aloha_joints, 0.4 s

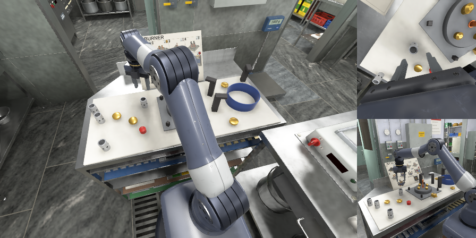R joints -17 50 45 1 85 44, 627 171 161, -1 1 -100, -46 -89 0, 53. Torso joints 479. Base. Head -14 52. Camera 14 136 647, 60 -15 -79, -24 -97 0
[-0.288, 0.869, 0.783, 0.010, 1.492, 0.768, 0.48, 0.479, 0.000, 0.000, 0.000, -0.244, 0.909]

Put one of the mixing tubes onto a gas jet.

[-0.311, 0.939, 0.841, 0.005, 1.359, 0.724, 0.48, 0.479, 0.000, 0.000, 0.000, -0.243, 0.908]
